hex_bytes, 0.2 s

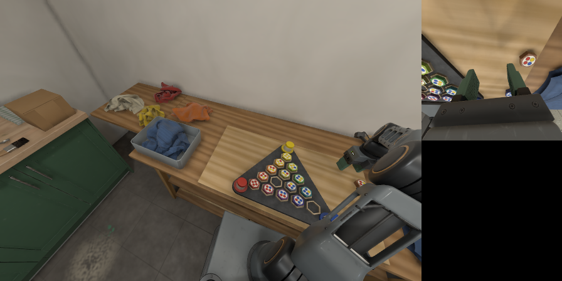R 591 527 304, -1 100 0, 99 1 -14, 56. Base. Camera 635, 0 76 65, 100 0 0

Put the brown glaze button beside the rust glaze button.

754A218897EF806766677800800800
